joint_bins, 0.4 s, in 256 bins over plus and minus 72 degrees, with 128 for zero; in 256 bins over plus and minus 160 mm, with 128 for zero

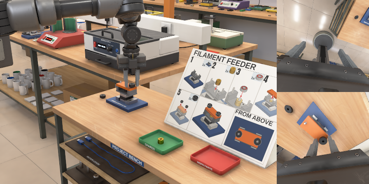R joints 97 34 -113 88 -71 6 89, 566 -302 103, 0 0 -100, 81 -58 0, 34. L joints 127 18 -96 129 -71 31 -156, 373 104 333, 0 0 -100, 0 -100 0, 110. Torso joints 791. Base. Camera -421 -1260 596, 68 64 -36, 68 -73 -1

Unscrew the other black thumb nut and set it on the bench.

128 128 128 128 128 128 210 78 128 128 128 128 128 128 128 255 128 128 128 128
